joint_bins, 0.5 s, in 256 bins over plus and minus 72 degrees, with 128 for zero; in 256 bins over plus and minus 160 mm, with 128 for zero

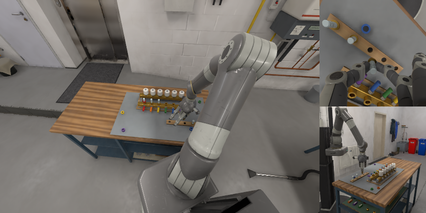R joints 57 32 25 120 -29 39 -126, 431 -245 101, -1 7 -100, -12 99 7, 8, tips 0 -17 175, 30 102 174, 0 14 177, -30 102 174. Torso joints 837. Base. Head -22 51. Camera 10 127 861, 59 -24 -77, -38 -92 0

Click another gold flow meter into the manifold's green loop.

103 140 128 96 123 151 138 0 128 128 128 128 128 128 128 128 128 128 128 128 128 128 128 128 128 128
